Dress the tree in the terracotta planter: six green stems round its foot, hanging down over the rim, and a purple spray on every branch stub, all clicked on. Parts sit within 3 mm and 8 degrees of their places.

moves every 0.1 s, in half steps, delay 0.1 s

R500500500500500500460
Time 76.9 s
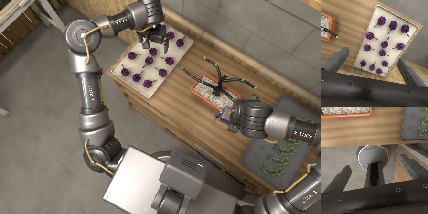C574 R559724295500600500590500456110e611637264 L484727387500600500410500544110e436648348

R500498503500506497460
R498494507503514495460
R496484514506524492460
R494476524509530489460
R497470528511536488470
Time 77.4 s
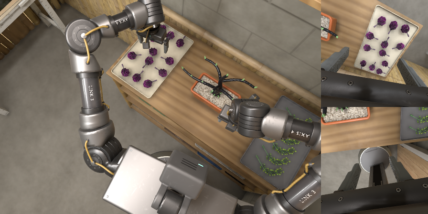C574 R558722297504600502584498447059e609636264 L484727387500600500410500544110e437648348

R502468527514538488500e454458486
R511468522514540488500e457454476
R521470516511540488500e462460477
R529474507508538488500e476474484
R538478499508540488500e477468475
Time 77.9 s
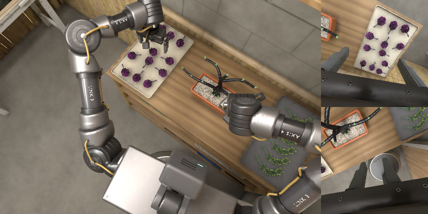C574 R561715302516598509563497422036e599627262 L484727387500600500410500544110e437648348

R547482487505540488500e480468467
R556484477503540487500e490474466
R563488463500540487500e497478466
R572490452498540486500e499476459
R581492440494540487500e508480457
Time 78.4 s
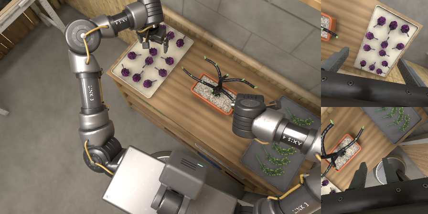C574 R573711298528596504534494406036e596621255 L484727387500600500410500544110e436648348

R586494428490538488500e522490458
R587494414487536487500e532494457
R585492405484534487500e532496455
R573486400480530488500e512484449
R557480400477528488500e490476448
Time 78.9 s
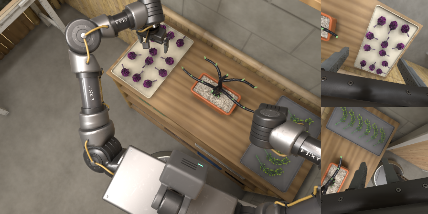C574 R593709279536592486503484401036e601618244 L484727387500600500410500544110e436648348

R531476419480524488500e478476464
R512480449485522489500e477486488
R501488476492516491500e481492503
hold
hold
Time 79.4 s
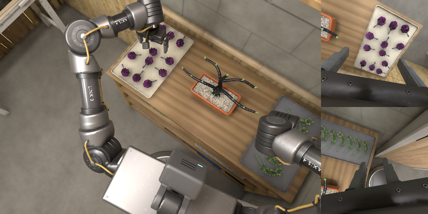C574 R599705265539586469484473405036e598614237 L484727387500600500410500544110e437648348

R502500499
hold
R500496500 L499498498
R498488501e500488500 L500488500e500488500
R500472500e501472502 L500472500e500470500
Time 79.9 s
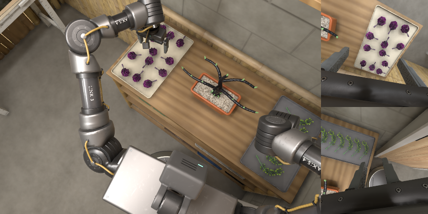C574 R599705265540586469484473405036e598614237 L484727387500600500410500544110e437648348

R500458500e501458502 L500456500e500456500
R500456497e501456502 L500456497e498456501
R499468498e501466502 L499466498e498468501
R500484500
hold
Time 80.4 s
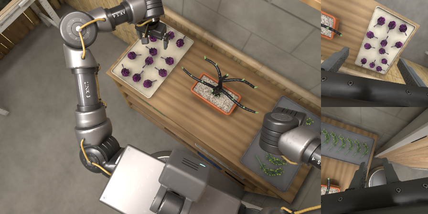C574 R599697264540586469484473405036e598606237 L484719387500600500410500544110e436640348

L501502502
hold
hold
hold
B500500503
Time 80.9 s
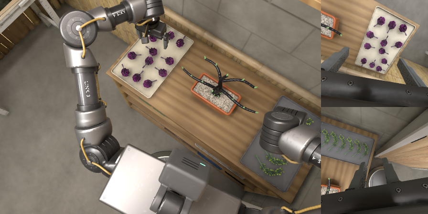C574 R599697265540586469484473405036e598605237 L484719387500600500410500544110e436639348

B500500509
B500500518
B500500527
L494500499 B500500536
B500500544
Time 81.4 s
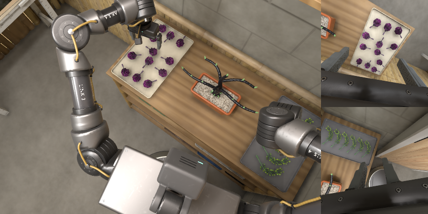C574 R597697271541586471489473404036e597605242 L475719386500600500408500539110e431639346

R497500503 B500500551
B500500558
B500500565
B500500570
B500500575
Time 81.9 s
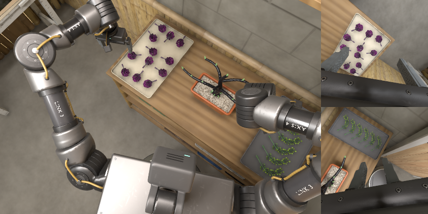C574 R585697291546586480509473404036e591605262 L442719379500600500402500519110e408639331

L496500498 B500500579
B500500582
B500500585
B500500586
B500500586
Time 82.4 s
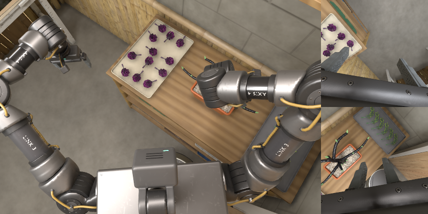C574 R561697314550586494537473411036e576605288 L398719357500600500400500490110e381639302

L502498499 B500500586
B500500586
B500500583
B500500578
B500500575
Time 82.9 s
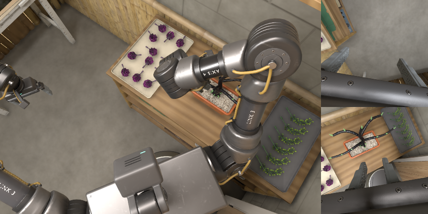C574 R530697330550586510562473426036e553605310 L362719321500600500408500460110e362639264

B500500569
B500500565
B500500557
L501500502 B500500551
B500500543
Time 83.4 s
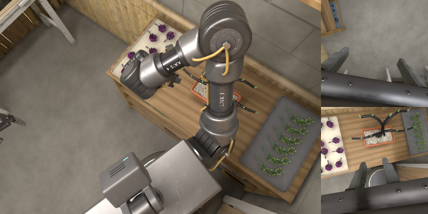C574 R504697335546586521577473443036e530605321 L343719287500600500420500440110e356639230

R503500500 L503500503 B500500535
B500500527
L503498503 B500500518
R503500500 B500500510
B505500503
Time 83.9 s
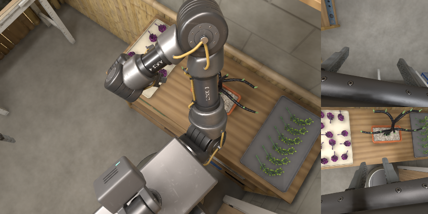C574 R492697335544586526583473451036e518605325 L337719272500600500427500432110e356639214

L501500502 B519500500
B534500499
B544500499
B542500499
B531500499
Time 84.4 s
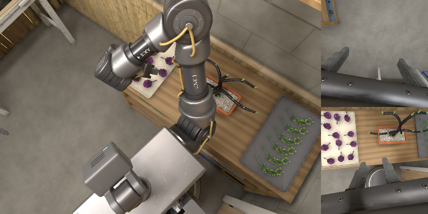C574 R485696343543586526583473451036e510605333 L330718280500600500427500432110e348639221

B514500500
hold
R522494479 B500500500
B501500500
B503500500
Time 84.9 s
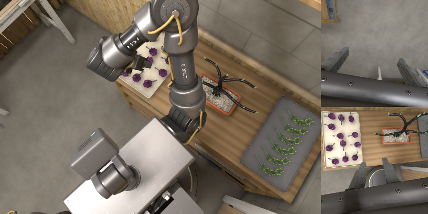C574 R480696349543586526583473451036e505605339 L324718285500600500427500432110e343639227

B504500500
B506500500
B507500500
B507500500
B507500500
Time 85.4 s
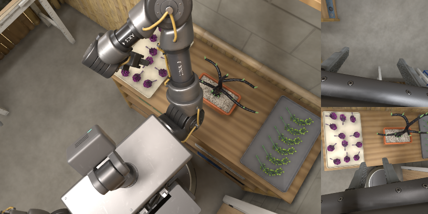C574 R476697353544586526583472451036e502605341 L321719289500600500427500432110e341639230

B508500500
B509500500
B510500500
B510500500
B510500500
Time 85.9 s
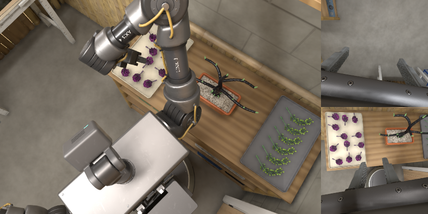C574 R473697356544586526583473451036e499605344 L318719292500600500427500432110e338639233

B511500500
B511500500
B511500500
B511500500
B512500500
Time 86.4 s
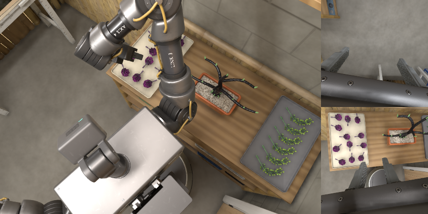C574 R470697359544586526583473451036e496605348 L315719295500600500427500432110e334639237

B511500500
B511500500
B511500500
B510500500
B510500500
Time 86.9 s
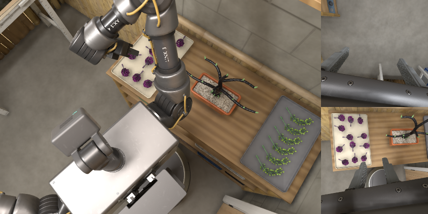C574 R466697364543586526583473451036e492605353 L311719300500600500427500432110e330639241

B509500500
B509500500
B508500500
B508500500
B506500500
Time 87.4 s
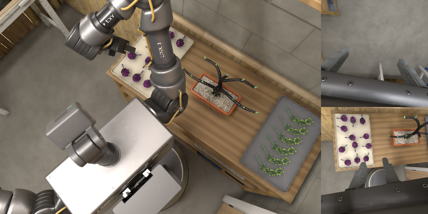C574 R463697367544586526583473451036e488605356 L308719303500600500427500432110e327639245

B506500500
B505500500
B504500500
B503500500
hold
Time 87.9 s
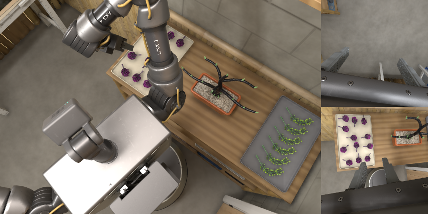C574 R461697369544586526583473451036e486605358 L306719305500600500427500432110e325639247

hold
hold
hold
hold
hold
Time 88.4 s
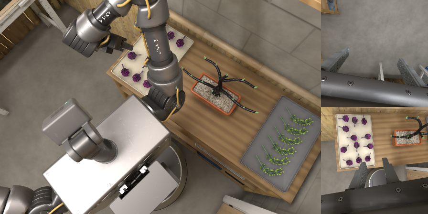C574 R461697369543586526583473451036e486605359 L306719305500600500427500432110e325639247

hold
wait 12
B500500498
B500500492
B500500482
B500500471
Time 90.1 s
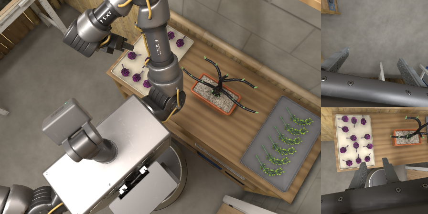C574 R462696369544586525582473450036e487605358 L306719307500600500426500433110e325639248

R504500502 L503498503 B500500461
L504498505 B500500452
B500500445
B500500437
L501500502 B500500432
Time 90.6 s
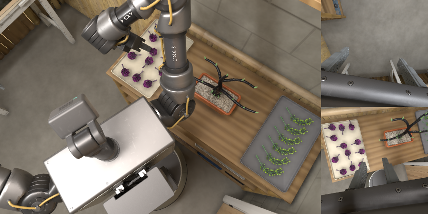C574 R481697368547586518573473438036e502605354 L317719333500600500416500446110e325639269

R502500499 B500500425
B500500421
B500500419
B500500417
R502500499 B500500414
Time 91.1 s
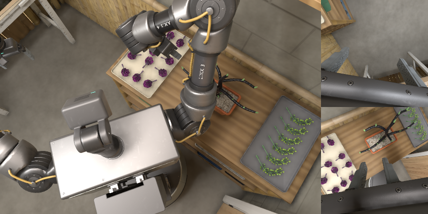C574 R511697359550586504553473420036e526605340 L343719370500600500404500471110e333639305

B500500415
B500500416
B500500421
B500500422
B500500428
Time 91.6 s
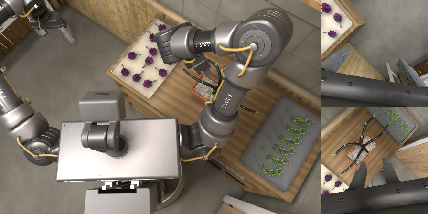C574 R539697340549586489527473408036e549605317 L383719401500600500400500501110e354639342

B500500434
B500500442
R497498500 B500500450
B500500458
L497500500 B500500467
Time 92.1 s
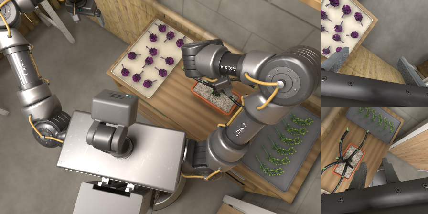C574 R555697321546586479506473404036e560605296 L416719414500600500403500523110e376639364

R498500501 B500500477
L496500498 B500500486
R497500503 L496500498
hold
L497500500
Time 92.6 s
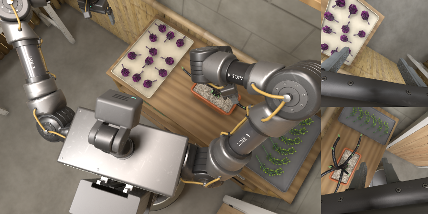C574 R559697316544586476500473404036e562605288 L425719417500600500404500528110e384639371

hold
hold
hold
R500494503504504507491 L501500502506508501460
R499488508507508515500 L501500502512516498460
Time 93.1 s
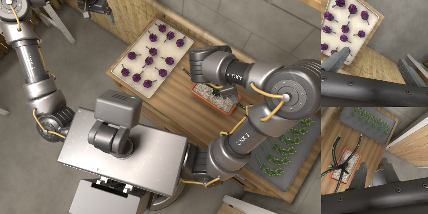C574 R559697316544586476500473404036e562605289 L425719417500600500404500528110e384639371

R508486516512506524500 L503500500519524497460
R519492523516502531500 L506498501522528498460
R536504527520500536500 L508500501524532498460
R550520531521500537500 L513500500524534498470
R565540531523504533500 L514502498526534497500
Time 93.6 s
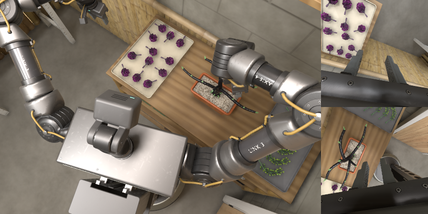C574 R563695321522596485502484401027e577609280 L425719417503599516412495548044e377639368

R577556530523508530500 L515502496526534497500
R584568526525512526500 L515504496526536497500
R586574522522516523500e606610456 L515502493524536498500e467504486
R584580516520518517500 L519502492523534496500e468506487
R586584512517522514500 L519504492523534496500e467508489
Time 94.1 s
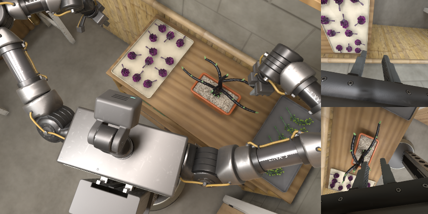C574 R581710327498600503495503400027e603630269 L429720416513593534430484569035e368640365

R582588507516522510500e568610459 L519506492525534495500e464522494
R579588501513524510500e559612458 L519504489526534497500e460536499
R577590498512526508500 L521504488526534497500e462540501
R577592496511528507500e536600459 L521504488524534498500
R575594490510528502500e528596461 L523506486524534498500
